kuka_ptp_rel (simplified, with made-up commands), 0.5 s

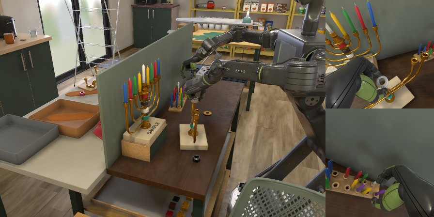R joints 80 67 -86 113 -131 75 -97, 504 -336 970, 3 7 -100, 86 -50 -1, 37, tips 15 21 124, 24 73 125, 7 73 126, -10 41 66, -22 39 59. L joints 103 49 -107 105 84 -40 53, 525 110 1034, -11 -37 -92, -97 26 1, 17, tips 14 -24 124, 15 -66 125, 7 -45 63, -10 -43 56, -22 -42 51. Torso joints 451. Base. Camera 693 1225 1542, -2 -89 -45, -100 2 0

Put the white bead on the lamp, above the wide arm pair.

R: PTP_REL {A1 0.10, A2 -0.02, A3 0.05, A4 -0.01, A5 0.11, A6 0.10, A7 -0.07}
R: GRIP(37.0)
L: PTP_REL {A1 -5.91, A2 -1.14, A3 -3.71, A4 -1.28, A5 -8.33, A6 6.78, A7 3.89}
L: GRIP(1.3)
SET_torso({t1 -0.9})
